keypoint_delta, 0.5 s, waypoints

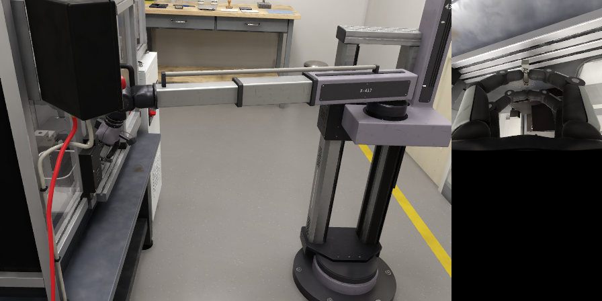R -393 657 1213, -37 92 10, -25 0 -97, 5, tips 18 -11 130, 18 9 130, -18 6 129, -18 -6 129. Camera 805, 2 45 89, 100 -4 0

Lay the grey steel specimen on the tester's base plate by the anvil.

R428500549500499504499499514t500506496i500490494m500493496r500508495
